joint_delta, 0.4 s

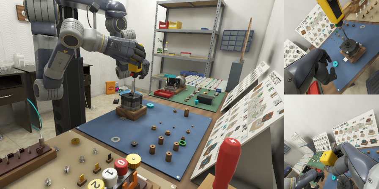R joints 34 10 -25 125 65 -82 38, 400 -43 284, -8 94 -34, 100 9 1, 36, tips 16 21 124, 21 72 125, 4 72 125, -12 72 122, -27 69 109. L joints 72 14 -103 140 1 -102 21, 324 101 143, 0 0 -100, -97 26 1, 9, tips 17 -30 106, 18 -65 108, 6 -43 74, -10 -40 66, -21 -39 59. Torso joints 619. Base. Camera 764 -585 332, -49 82 -32, 85 53 6

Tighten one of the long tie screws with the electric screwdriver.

R500497499497495497498486t501539485i499479494m500489497r500494498l500498500 L497497506499500499497499t500500500i500500500m500500500r500500500l500500500 B500500500
